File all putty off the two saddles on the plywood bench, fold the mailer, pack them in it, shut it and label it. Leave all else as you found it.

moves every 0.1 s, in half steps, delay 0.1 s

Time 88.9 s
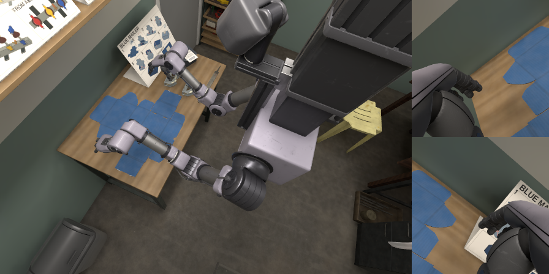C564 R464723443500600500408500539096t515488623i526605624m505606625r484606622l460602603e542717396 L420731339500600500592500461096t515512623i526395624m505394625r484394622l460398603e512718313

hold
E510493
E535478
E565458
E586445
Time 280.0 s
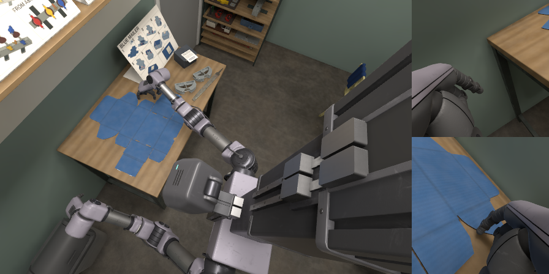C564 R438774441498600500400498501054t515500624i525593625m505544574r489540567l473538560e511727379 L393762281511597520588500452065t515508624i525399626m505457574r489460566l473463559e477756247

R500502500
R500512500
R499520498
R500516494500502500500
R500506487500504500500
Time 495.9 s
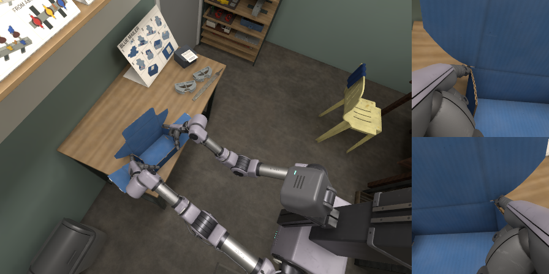C564 R478764364458571444439524576096t516462607i530638600m505541563r489538559l473536555e575756329 L452763333542573554588481457096t516529615i530362603m505460563r489463559l473464555e525732257

R499502482 L522510511
R501502481m500498501
R501502481 L520510512
R501502481 L519508510
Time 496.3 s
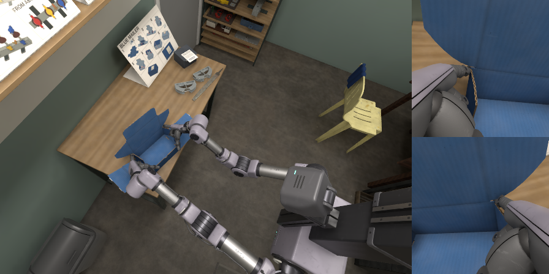C564 R479764364458571444439524576096t516462607i530638600m505539564r489538559l473536555e576757329 L452762333543573554588481456096t516529615i530362603m505460563r489463559l473464555e525732257

R500502479m500501500 L519508510
R500502479m500502499
Rm500503499
Rr500500499
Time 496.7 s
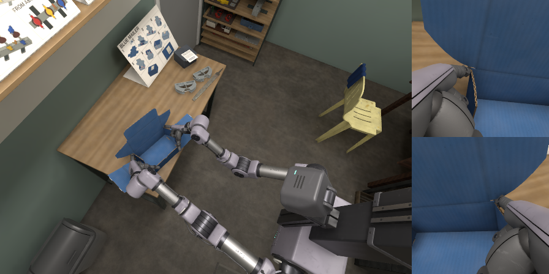C564 R480764363458571444439524576096t516462607i530638599m505541563r489538559l473536555e577758328 L452762333543573554588481456096t515529615i529363604m505460563r489463559l473464555e525732257

hold
Rm500498501 L517508511
Rm500496502r500499500
R495504487503490501500 L514508508
R495504491m500496503 L513508507499506498500
R493506492505492502500 L509508504499504498500
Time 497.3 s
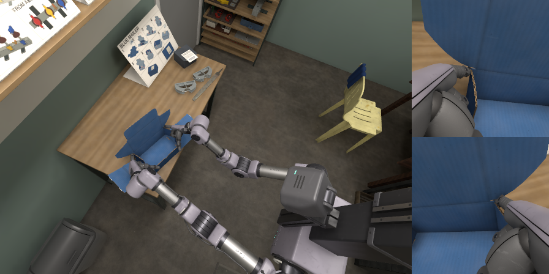C564 R480764363458571444439524576096t516462607i530638599m505539564r489537558l473536555e577759328 L452762333543572554587481456096t515529615i529364605m505460563r489463559l473464555e525732257

R495506496m500499502r500501500 L509508504500504500500
R495506496504492503500t500501500m500502501 L507506501500502500500
R496506497504494503500i500499501m500505500 L505506502i499509507
R499506498t499501500m500506500 Li499507506
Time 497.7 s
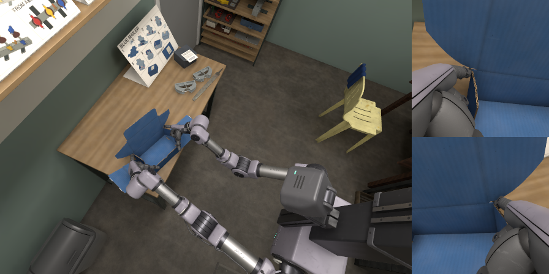C564 R480764364457572445439522576096t516462606i529635602m505538564r489538558l473536555e577758328 L452762333542572555588481457096t516529615i529366607m505460563r489463559l473464555e525733257

Rt498500500m500505500 L506506503t498496502i500506505
Rt497500500m500502500 Lt498495503
L508506502t498494503i500506505
Lt497495502i500507505
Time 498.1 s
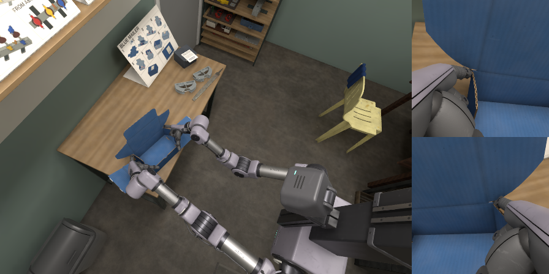C564 R480764364457572445438521576096t517462606i529635602m505544564r489538558l473536555e577758328 L452762333542573555588481457096t516528616i529368609m505460563r489463559l473464555e525732257

Rm500494499 Lt497498501i501508507
Rt498506506i499495506m500493497
Rt499509508m500493497
Rt498508507m500494498
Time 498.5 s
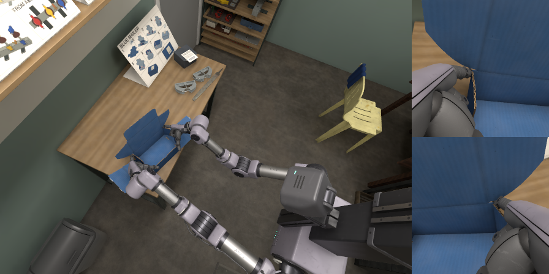C564 R480764364457572445438521576096t517463608i529635603m505540563r489538558l473536555e577758328 L452762333542573554588481457096t516526617i529368609m505460563r489463559l473464555e525732257

Rt497504503i500496504m500499501r500500501
Rt496502501i501497503m500504503
Ri501497503m500507503r500499501
Rt496501501i501497503m500507503
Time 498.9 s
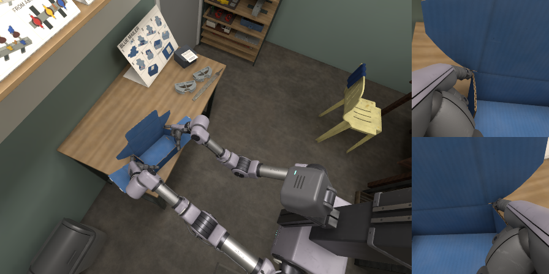C564 R480764364457572446439521576096t516467612i529635604m505537562r489538559l473536555e577759328 L452762332542573555588481457096t516526617i529369610m505460563r489463559l473464555e525733257

hold
Rt497504503m500498500r500501499
Rm500494500
Rt497500500i500496504m500494498
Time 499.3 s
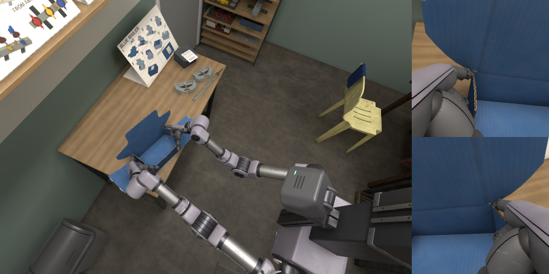C564 R480764364457572446439521576096t516470614i529636604m505543564r489537559l473536555e577759328 L452762332542573555588481457096t516526617i529369610m505460563r489463559l473464555e525733257

Rt496499499i500496504m500494499
R499508494t496498498i500496503m500497498r500500501
Ri500496504m500502500
Lt497501499i501494495
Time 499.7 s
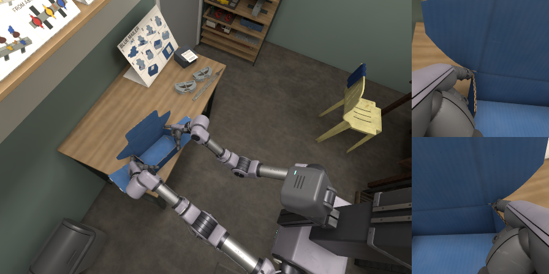C564 R480764364457572446439521576096t515469614i529636605m505535563r489538558l473536555e577759328 L451762332542573555589481457096t516526617i529370610m505460563r489463559l473464555e525733257

Lt497505496i501493494
Rt498503502m500505503 Lt497505496
Rt498504502 Li501495494
Ri499494505m500502501 L503502501500502500500t499499501i501495494
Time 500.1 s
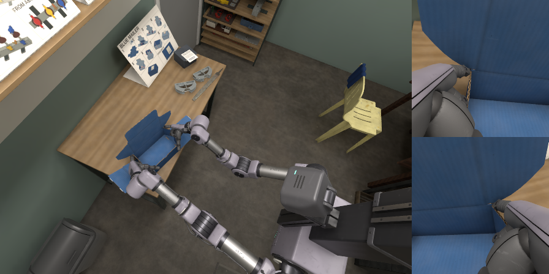C564 R480764365457572446439520576096t515467613i530637604m505540563r489538559l473536555e577759328 L452763333543572554588481457096t514531613i529363605m505460563r489463559l473464555e525733257

Ri499494506m500498500 Lt499498502i501495494
Ri499494505m500496498 Lt499497502i501495494
Rt498504503i498494506m500496498
hold
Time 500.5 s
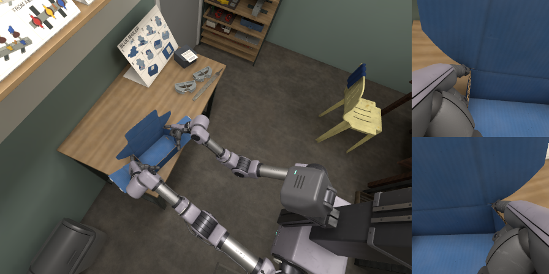C564 R480764365457572446439520576096t515467613i530638603m505540564r489538559l473536555e577759328 L452763333543572554588481456096t514529616i530361602m505460563r489463559l473464555e525733257

Rt498506504m500502501r500500499
Rt497502501
Rt496500500i500492507 Lt499501499i500498498
Rt495498499i500493507m500502501r500499500 Lt499502499i501496495
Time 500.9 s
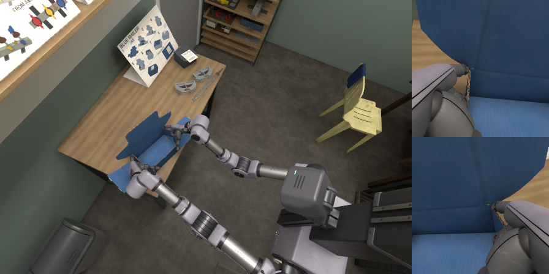C564 R480764364457572446439520576096t516473617i530638604m505540563r489538558l473536555e577759328 L452763333543572554588480456096t513529615i530360601m505460564r489463559l473464555e525733257

Ri500493506 Li501495494
Rt494495497i501492507r500500501 L500498500i501495494m500500501
L490488482i501495494
L478476460i501495494m500499502
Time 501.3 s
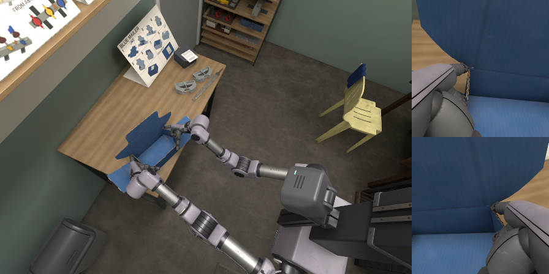C564 R480763365457572446439520576096t515475617i530638603m505541564r489537558l473536555e577758328 L452763333543572554588480456096t513528616i530358599m505460563r489463559l473464555e525733257

L469468444
L468466442i500499499m500500499
Rt497503501i499493506m500498500 L470468441i499504504
Ri500495504m500496499 L473472446i499508510
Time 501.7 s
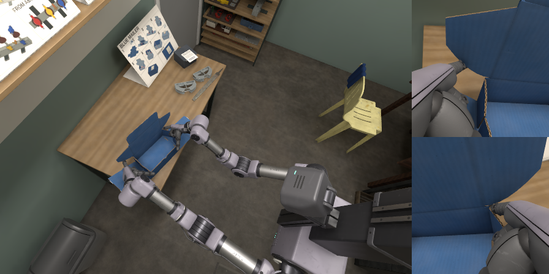C564 R479763364457572446438520576096t514473616i529635607m505542564r489537559l473536555e576758328 L447757323543572554588481456096t513528616i531354594m505459565r489463559l473464555e521732252

Rt497505502m500496499 L483482464i499509510
Ri500498501 L494494485i500502502
Rt498508504i500498501m500501500 Li501496495
Rm500503501 L502502499i501495494
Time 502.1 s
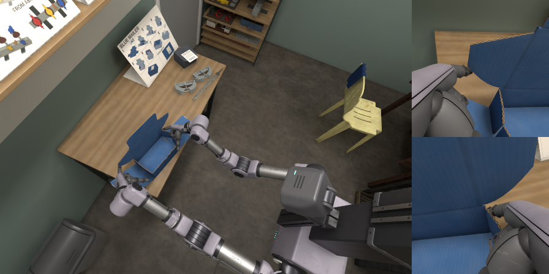C564 R479764364458572445438521575096t514470615i529630610m505537563r489537559l473536555e577758328 L443753315543572554588481456096t513528616i529364605m505460564r489463559l473464555e518731248

Li501495494
Ri499495504 Li501495494
Ri499494505m500502502
Rm500503502 L500500496501500502500i501495494
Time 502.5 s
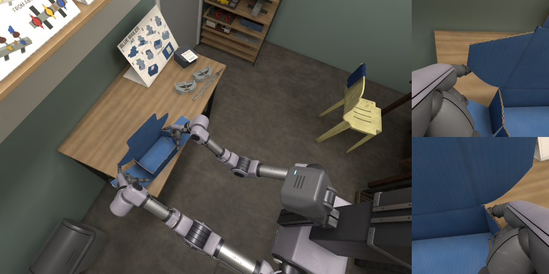C564 R479764364458572445438521575096t514471615i529630611m505540563r489537559l473536555e576758328 L443753315543572554588481456096t513528616i530360601m505460564r489463559l473464555e518731248

Ri500494504 L496500475500506513500i501496495
L490500453500512525500
Rt497508504m500499500 L490502444500516530500i500499498
L495502446498518530500t500502498i500501500
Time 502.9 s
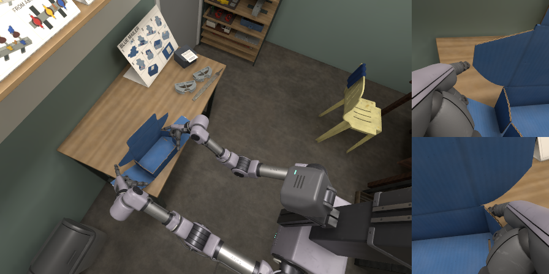C564 R479764364458572445438521575096t514471615i528628612m505542565r489537559l473536555e576758328 L442753310538576552587490452096t513528616i531355595m505460564r489463559l473464555e518736245

L501502447498518530500i500502502
Rm500497498 L504504450498518530500t500501499
Rm500497497 L506506453498518530500
Ri499494504m500497496 L506506456498518530500
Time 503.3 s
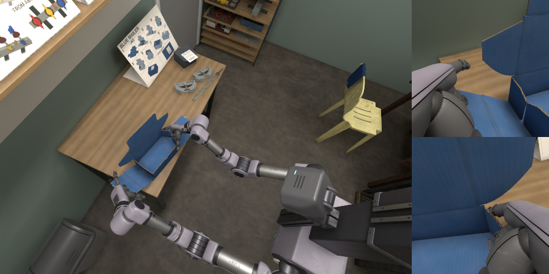C564 R479764364458572445438521575096t514471615i528628612m505541564r489537559l473536555e576758328 L441753298525585547580510441096t513531614i530356596m505460564r489463559l473464555e519747237

Rm500500499 L510508460497520529500
Rm500502501 L511508462496520530500
Rm500502502 L512508464496518530500
L513508466497520529500
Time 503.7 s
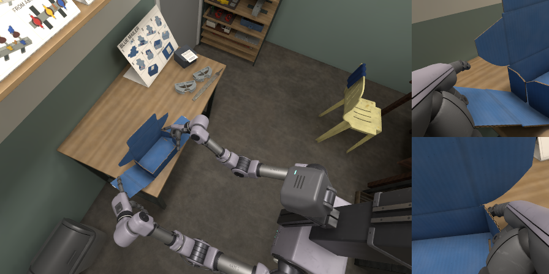C564 R479764364458572445438521575096t514471615i528628612m505539562r489537559l473536555e576758328 L442755289510590542566525430096t513530614i530357597m505460564r489463559l473464555e521755230

L515508469497520529500
L514508472497520529500
L515510473497520527500
L516510475497520529500
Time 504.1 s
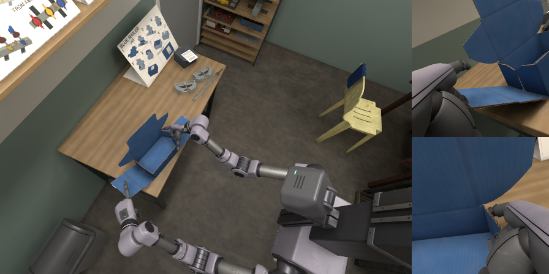C564 R480764364458572445438521575096t514471615i528628612m505540563r489537559l473536555e576758328 L445757282495592540547537420096t513530614i530357597m505460564r489463559l473464555e523762222

L517510477497520529500
L517510477497522529500
L516510480498522526500
L517510481499520528500
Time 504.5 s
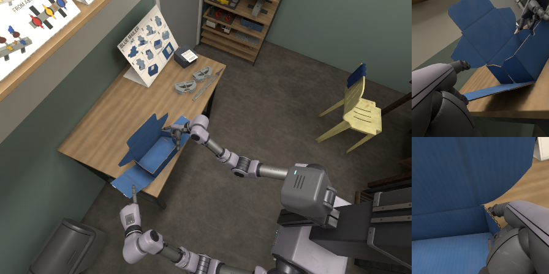C564 R480764364458572445438521575096t514471615i528628612m505540563r489537559l473536555e576758328 L448759277481590539525543413096t513530614i530357597m505460564r489463559l473464555e526767214

L515510482499520528500
L515512482499522528500
L515510482500522530500
L515510482502520529500
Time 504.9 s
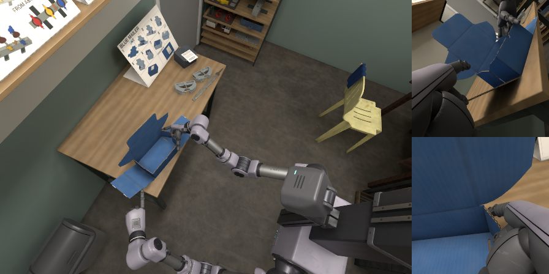C564 R479764364458572445438521575096t514471615i528628612m505540563r489537559l473536555e576758328 L451761273468584543501545411096t513530614i530357597m505460564r489463559l473464555e529771205

L517510481502520529500
L516510480501522527500
L515510478504522528500
L514510476505520529500
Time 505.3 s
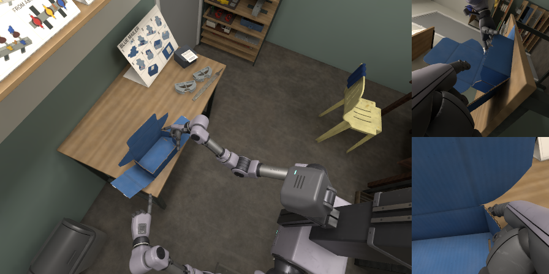C564 R480764364458572445438521575096t514471615i528628612m505540563r489537559l473536555e576758328 L454762270457576549477544413096t513530614i530357597m505460564r489463559l473464555e531772196

L516510471502520529500
L516510466502522529500
L518508458500522530500
L522506452497522527500
